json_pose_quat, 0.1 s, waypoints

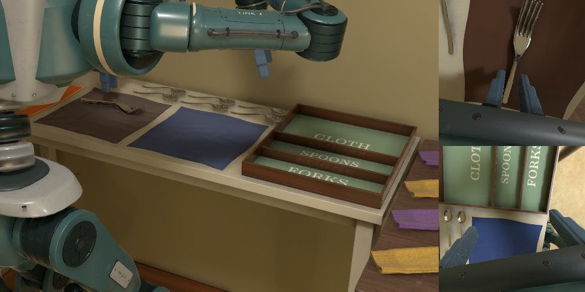R 418 -306 213, 0 -27 -96, -94 -34 10, 110. L 454 138 64, -1 0 -100, -100 -1 1, 22. Base. Camera -829 -823 719, 79 40 -46, 45 -89 1
{"right": {"position": [0.418, -0.306, 0.213], "rotation": [0.111, 0.814, -0.565, 0.076], "gripper": 0.110}, "left": {"position": [0.454, 0.138, 0.064], "rotation": [0.003, 0.712, -0.703, -0.002], "gripper": 0.022}, "base": [0.000, 0.000, 0.000]}

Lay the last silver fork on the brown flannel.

{"right": {"position": [0.418, -0.306, 0.212]}, "left": {"position": [0.467, 0.167, 0.070], "rotation": [0.000, 0.712, -0.702, -0.003]}}
